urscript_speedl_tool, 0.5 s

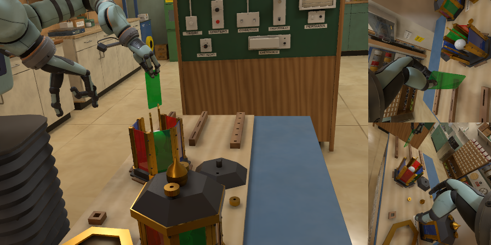R -230 202 672, 0 100 0, 82 0 57, 40, tips 13 3 104, 13 75 105, 5 37 62. L -117 234 1065, 27 94 19, -68 5 73, 0, tips 12 -32 104, 17 -43 105, 3 -43 105. Base. Camera 491, -3 35 94, 100 8 0

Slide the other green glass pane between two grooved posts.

speedl(in_tool([-0.001, 0.000, 0.000, 0.00, 0.00, 0.00]), a=5) # right
rq_move(127) # right
set_thumb([0.000, 0.000, 0.000]) # right
set_index([0.000, 0.000, 0.000]) # right
set_middle([0.000, 0.000, 0.000]) # right
speedl(in_tool([0.095, -0.119, -0.083, 0.21, 0.03, 0.64]), a=5) # left
rq_move(255) # left
set_thumb([0.000, 0.000, 0.000]) # left
set_index([0.000, 0.000, 0.000]) # left
set_middle([0.000, 0.000, 0.000]) # left
set_base([0.000, 0.000, 0.000])
